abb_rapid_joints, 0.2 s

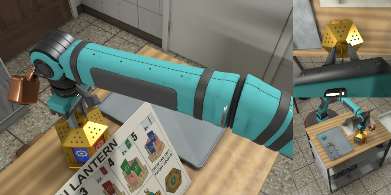R joints -30 19 76 0 85 -1, 741 400 964, 0 0 -100, -52 85 0, 35. Base. Camera 259 492 1581, 54 -35 -77, -56 -83 -2
MoveAbsJ [-30.5,18.7,75.6,-0.1,85.1,-1.1], vmax, fine, tool0;
g_MoveTo 34.9;
Set_base [0.0,0.0,0.0];

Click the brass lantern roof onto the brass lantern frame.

MoveAbsJ [-30.4,18.7,76.7,0.0,84.0,-1.2], vmax, fine, tool0;
g_MoveTo 0.2;
Set_base [0.0,0.1,0.0];
